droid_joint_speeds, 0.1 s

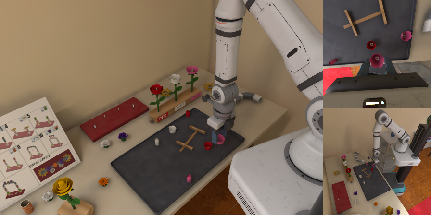R joints -13 48 136 2 -5 -9, 389 77 809, 1 0 -100, 34 -94 0, 42. Torso joints 596. Base. Camera -202 500 1553, 73 -24 -63, -36 -93 -6

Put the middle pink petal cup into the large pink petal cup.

[0.19, -0.18, -0.50, -0.11, 0.68, -0.09, 0.62, 0.001, 0.000, 0.000, 0.00]
